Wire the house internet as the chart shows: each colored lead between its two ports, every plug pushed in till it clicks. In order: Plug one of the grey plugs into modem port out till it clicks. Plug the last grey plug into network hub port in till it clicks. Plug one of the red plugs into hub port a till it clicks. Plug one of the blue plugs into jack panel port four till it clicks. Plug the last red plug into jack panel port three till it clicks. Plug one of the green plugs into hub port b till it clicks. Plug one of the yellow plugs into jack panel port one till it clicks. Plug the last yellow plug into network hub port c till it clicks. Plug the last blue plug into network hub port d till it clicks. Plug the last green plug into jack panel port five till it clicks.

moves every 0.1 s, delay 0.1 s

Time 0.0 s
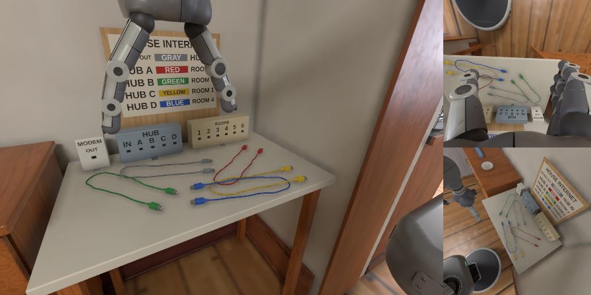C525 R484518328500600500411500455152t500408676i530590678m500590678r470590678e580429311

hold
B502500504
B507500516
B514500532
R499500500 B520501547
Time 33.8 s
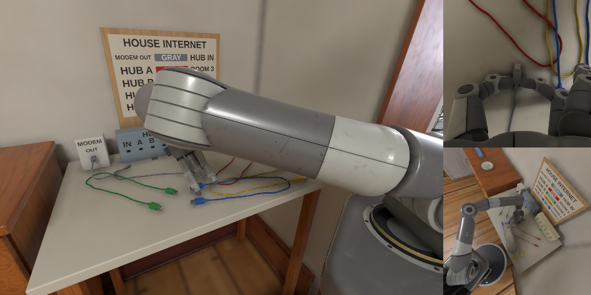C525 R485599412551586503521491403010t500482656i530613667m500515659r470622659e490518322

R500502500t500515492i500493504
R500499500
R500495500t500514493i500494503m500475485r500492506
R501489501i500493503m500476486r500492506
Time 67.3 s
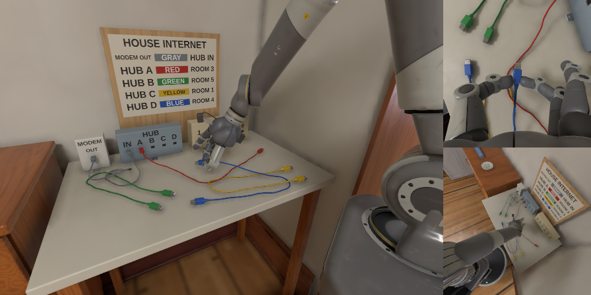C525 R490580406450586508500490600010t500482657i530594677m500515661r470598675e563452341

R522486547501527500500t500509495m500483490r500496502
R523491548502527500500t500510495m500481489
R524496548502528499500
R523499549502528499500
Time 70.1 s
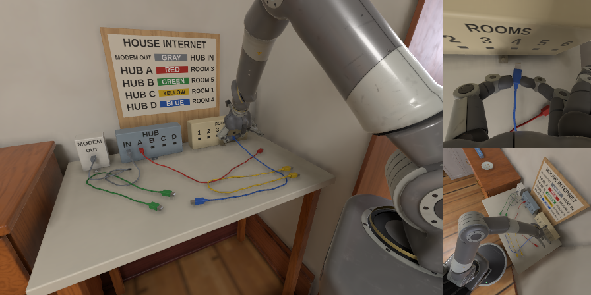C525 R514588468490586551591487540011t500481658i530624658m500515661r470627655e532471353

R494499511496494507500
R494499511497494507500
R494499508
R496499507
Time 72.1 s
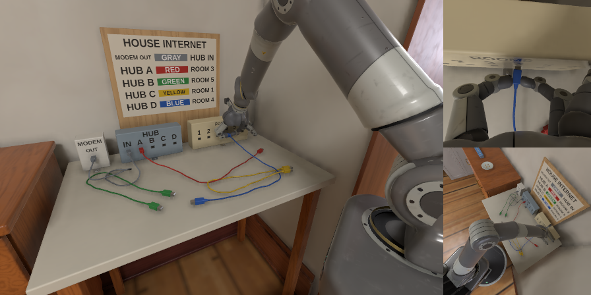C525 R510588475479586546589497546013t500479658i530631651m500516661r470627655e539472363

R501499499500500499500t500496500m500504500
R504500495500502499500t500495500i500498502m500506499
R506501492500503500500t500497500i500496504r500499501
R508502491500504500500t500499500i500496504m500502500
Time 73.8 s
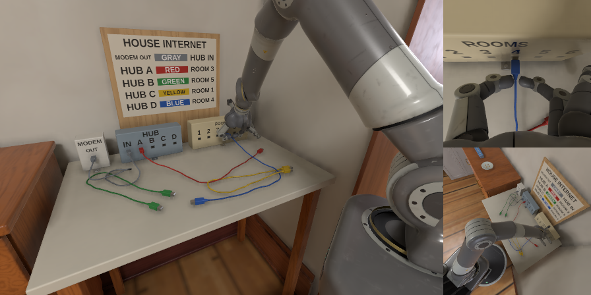C525 R513588471482587547591497541007t500482658i530625657m500513660r470625657e538471360

Rt500504500m500495500
Rt500500499m500498499
Rt500508495i500498502m500487492r500496503
Rt500515490i500494505m500477484r500493506
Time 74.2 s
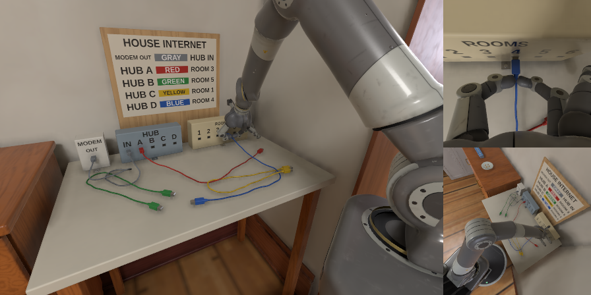C525 R513588471482587547591497541002t500484659i530625657m500509661r470625657e538471359

Rt500519488i500492507m500472479r500493506
Ri500492506r500492506
Rt500515491i500492506m500477484r500492506
Rt500512493i500492506m500481488r500492506
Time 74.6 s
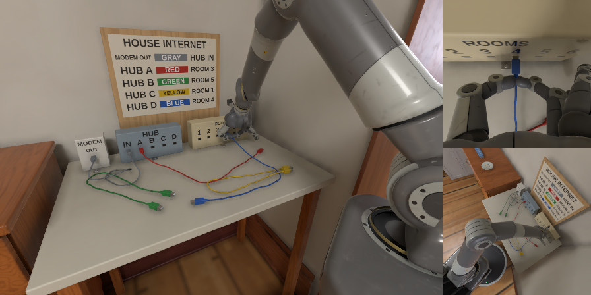C525 R513588471482587547591497541000t500486658i530616664m500507660r470615664e538471360

Rt500510494i500492505m500484490r500492505
Rt500512493i500492505m500481488r500492505
R499500502t500514491i500493504m500478485r500492505
R498500504t500516490i500493504m500476483r500492505
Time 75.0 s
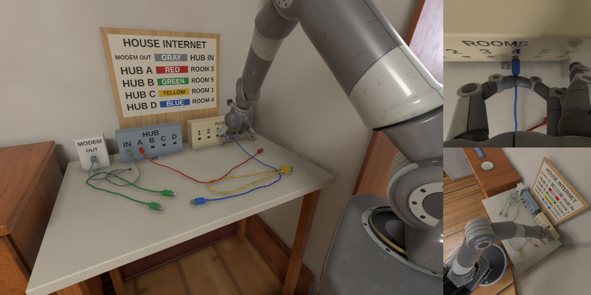C525 R513588471482587547591497541000t500486658i530606671m500507660r470606671e538471360

R496500507t500517489i500494503m500473481r500493504
R495499510t500518488i500495502m500472479r500496502
R494499512i500496502
R493499513i500496502r500499500
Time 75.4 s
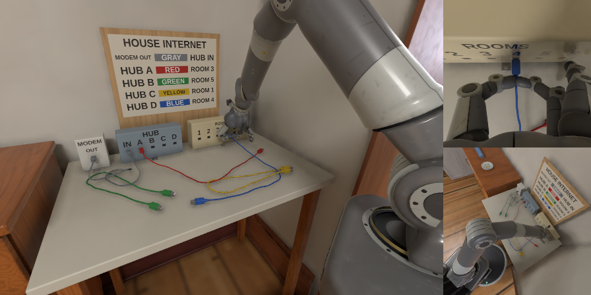C525 R512589472483587546591497541000t500486657i530599675m500507660r470598675e537472361

R493498514
R491498516i500497501m500472480r500498501
R491498517r500497501
hold
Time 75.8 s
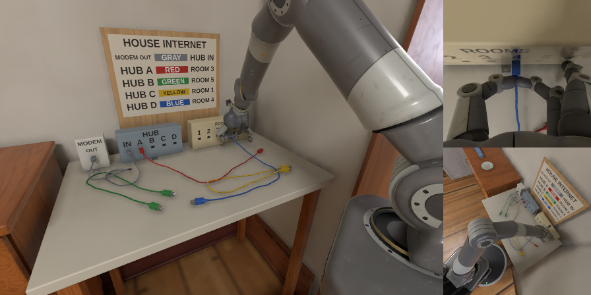C525 R512589473483587546591497541000t500487657i530595676m500508659r470597675e536473362

hold
R495496511t500515492i500503498m500475484r500503499
R499496505501499500500t500503497i500515492m500491493r500515492
R500495502t500490502i500523486m500510500r500524485
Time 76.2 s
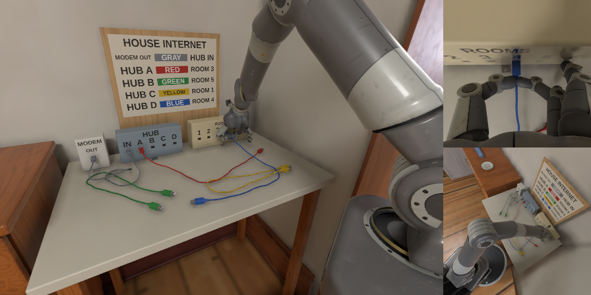C525 R512589473482587547591497541000t500487657i530595676m500508659r470595676e537473361

R502494499t500486501i500520487m500517501r500521486
R503491494t500485502i500514490m500519502r500515489
R504488490t500488501i500509494m500511501r500509493
R507484488500503499500t500496500i500506496m500503500
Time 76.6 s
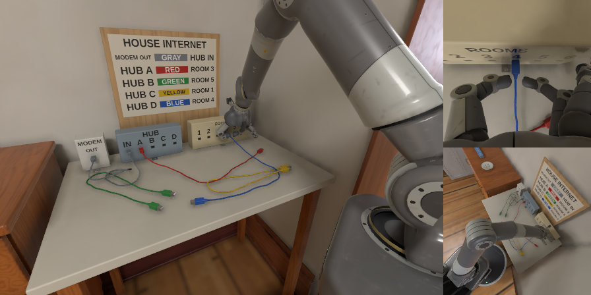C525 R513587472482586547591497542024t500475658i530618662m500523660r470620661e538470359

R512482486500507499500i500503497
R518486483499515499500t500501500
R525491484499523499500t500501500i500502498e470505468
R528497486500528498500
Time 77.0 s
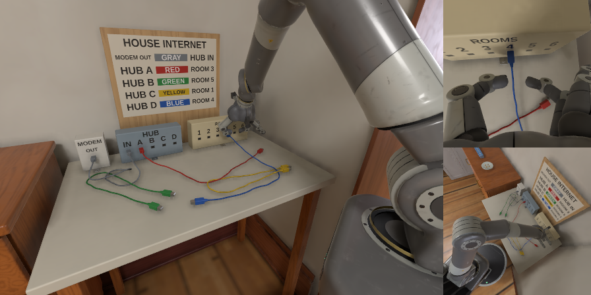C525 R520579465490587549597496526032t500471658i530620661m500526660r470625657e533467346

R532502487500531497500
R534504488500533497500
R534504489500533497500
R531506490500531497500
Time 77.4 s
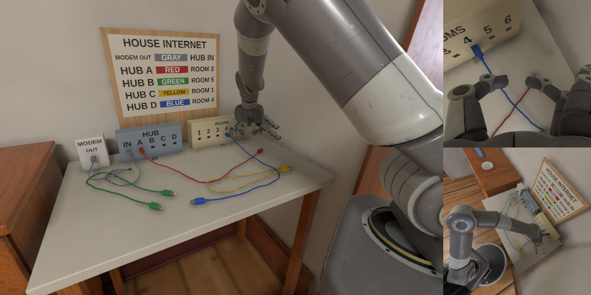C525 R535580459516587547598494479031t500472658i530623659m500526660r470625657e514480337

R527510491500528498500
R520517494499522498500
R511521497499513498500
R505515499500506499500
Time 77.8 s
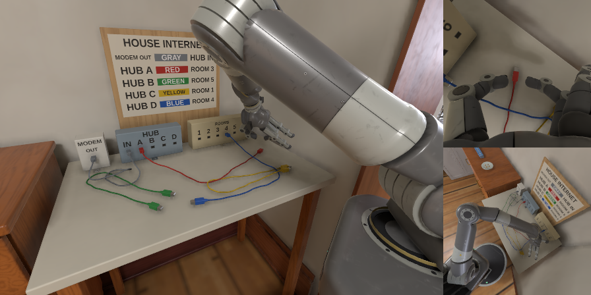C525 R545584456533586538584492447031t500472658i530623659m500526660r470625657e505491338

R502506499
hold
hold
hold
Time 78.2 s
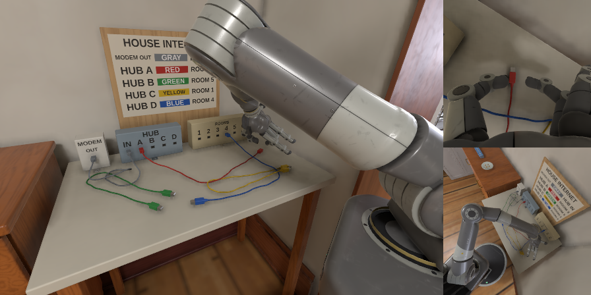C525 R546588455535586537581491442031t500472658i530623659m500526660r470625657e503495339

hold
R497506500500502500500
R495513500500504500500
R496517500500504500500
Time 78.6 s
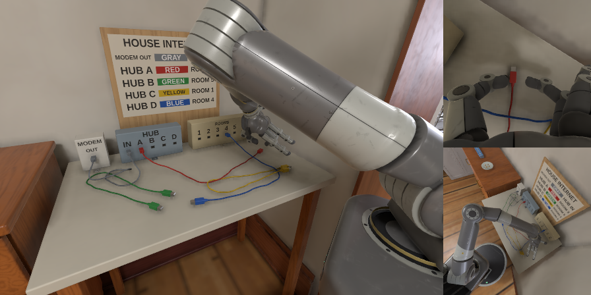C525 R545591455536586535579491440031t500472658i530623659m500526660r470625657e501498340

R498518500
R499516500500501500500
R499512500
R500508500
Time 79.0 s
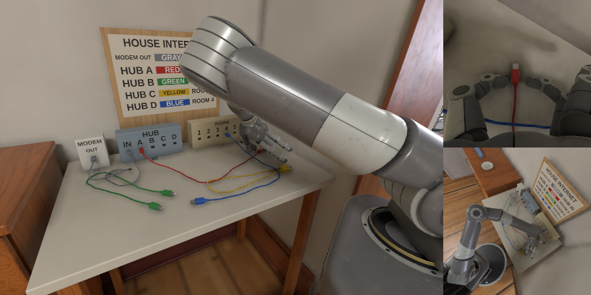C525 R544597455538586534578491438031t500472658i530623659m500526660r470625657e500502341

R500505500
R501504499
Rt500500501
hold
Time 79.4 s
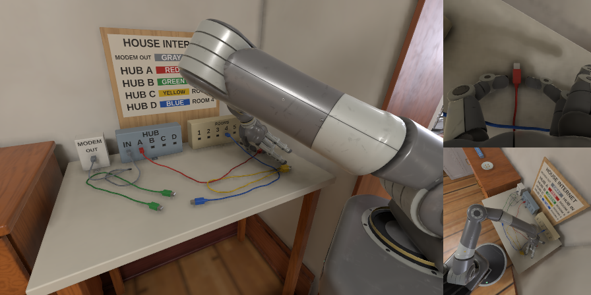C525 R544598455537586535578492438031t500472657i530623659m500526660r470625657e499503341

hold
Rt500507501i500502498m500492500
Rt500511501m500488500
Rm500489500
Rt500508501m500495500
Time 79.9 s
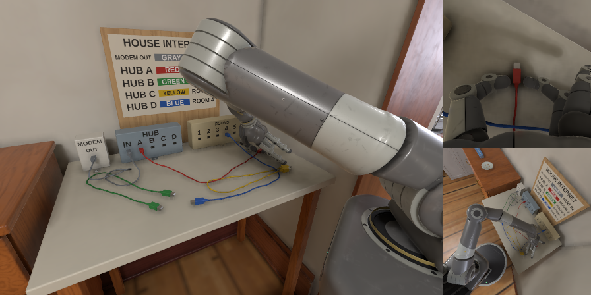C525 R544599455537586535578492438016t500479657i530622659m500518660r470625657e499503341

Rt500498500i500502498m500496498r500499501
Rt500504496i500499501m500485491r500496504
Rt500510492i500495504m500475483r500493506
Rt500513492i500492506m500475483r500491508
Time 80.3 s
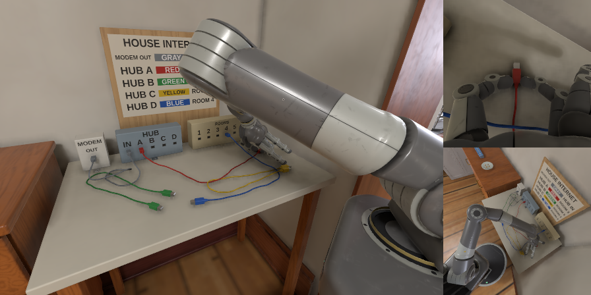C525 R544599455537586535578492438011t500480656i530621660m500515659r470624658e499503341

R500502500t500516492i500491507m500474484r500489509
Ri500492506r500489508
Ri500492505r500490508
Rt500515492i500496503m500475484
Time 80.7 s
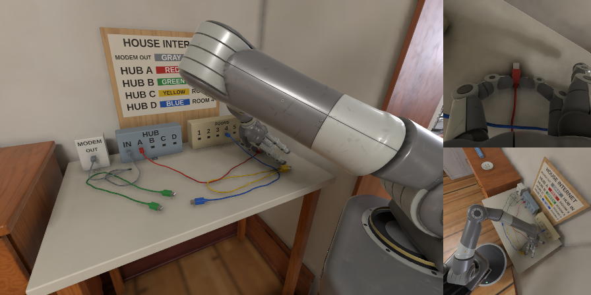C525 R545599455538586534578490438010t500480656i530612667m500513659r470620661e499504342

Rt500514493i500496502m500477486r500492506
R500500501t500512494i500496502m500479488r500490508
R500497501i500498501m500480488r500489508
R500492501t500511495i500496502m500481489
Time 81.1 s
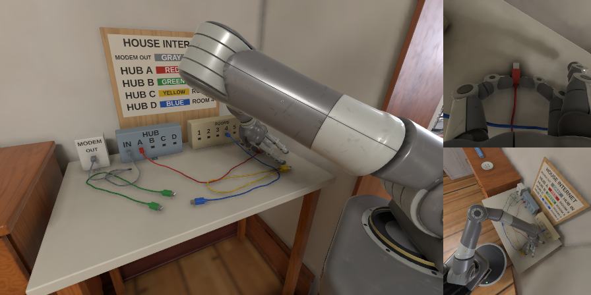C525 R545598455538586533578489438010t500480656i530605672m500513659r470618663e499504342

R500488500i500495502
R499484500501498501500m500482490r500494504
R496479500500496501500t500508497i500495502m500487493r500494504
R490477500500490500500t500504498i500493503m500492496r500494503
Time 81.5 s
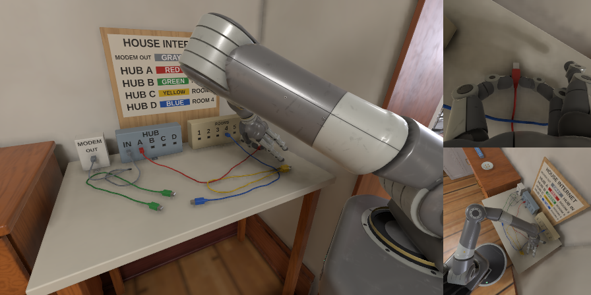C525 R544592455537586535579491440010t500480656i530599674m500513659r470607671e501499339

R480478500500483499500t500504499m500493497r500497501
R470481500500477499500t500505498i500497501m500492496r500499500
R464486500500474499500t500506497m500489494r500496502
R463490500500473498500t500508496i500501500m500487493r500495502
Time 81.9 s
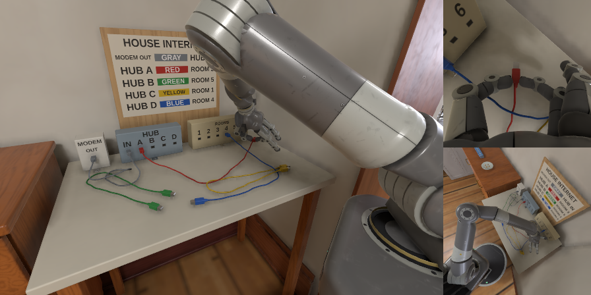C525 R536584455528586542591490460011t500480657i530593677m500514660r470603673e505490334

R462494500500472498500t500509496m500485492
R463497502500471499500t500510495m500484491r500496502
R466501504500472499500t500511494m500482489r500497501
R470506507500474499500m500482490
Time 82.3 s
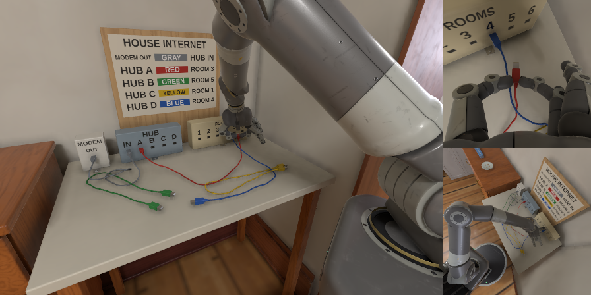C525 R517581456508585551599486507010t500480657i530595676m500513660r470597675e517475334

R475511510500478499500t500510495m500483490
R482512512500484500500
R488512512500491501500
R494510508500496501500
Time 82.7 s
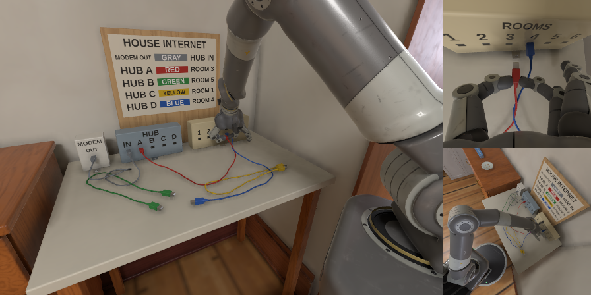C525 R506586460494585552592484536010t500480657i530594677m500513660r470595676e524473344

hold
Rt500506497i500499500m500488494r500499501
R500500500t500503499m500493497
hold
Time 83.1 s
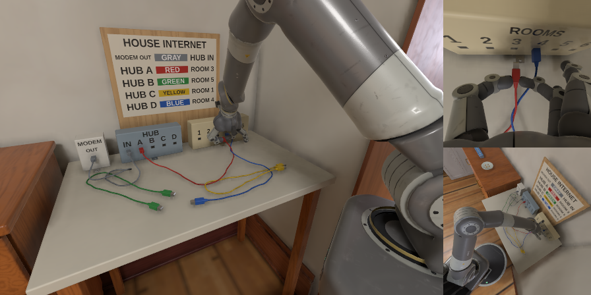C525 R505587462493585552591485538010t500480657i530594677m500513660r470594676e524473345

Rt500504498
Ri500505498r500506497
Ri500517491r500517490
Ri500517490r500517490
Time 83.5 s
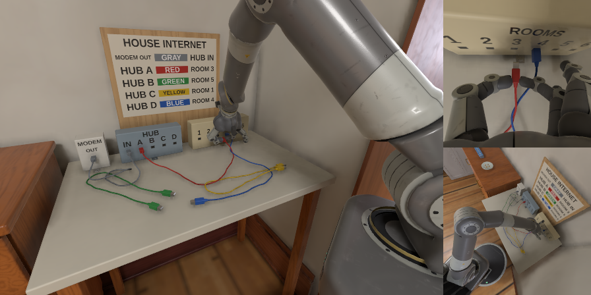C525 R505588462493585552591485538011t500479657i530596675m500514660r470597675e524473345

Ri500517489r500517489
Ri500516488r500515489
Rr500512491
Ri500508494r500508494
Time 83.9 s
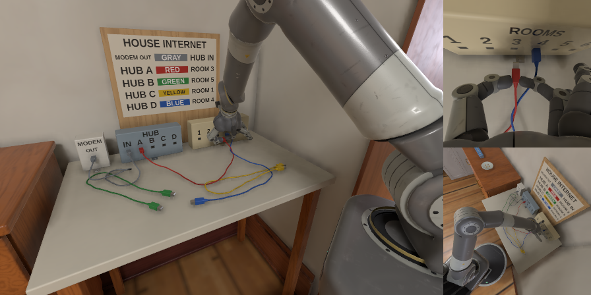C525 R505588462493585552591485538011t500479657i530616663m500514660r470616663e524473345

Rr500505496
Ri500504497r500503497
hold
hold
R498500504498499503500
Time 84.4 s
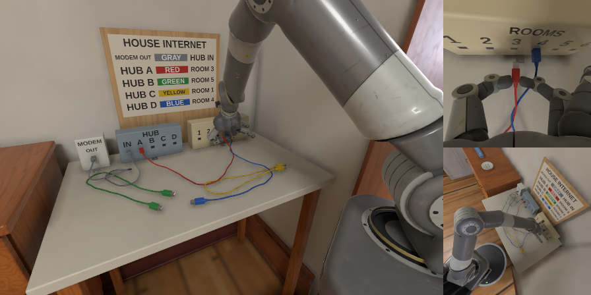C525 R505588462493585552591485538011t500479657i530626655m500514660r470626655e524473345

R496500508496498505500
R496500511496498506500
R494499510496499507500
R495498508
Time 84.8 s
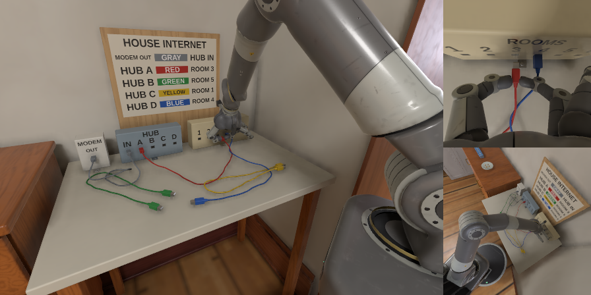C525 R503588465486587547591494540011t500479657i530626655m500514660r470626655e529472351

R497499507
R496500506
R497500507
R497500507
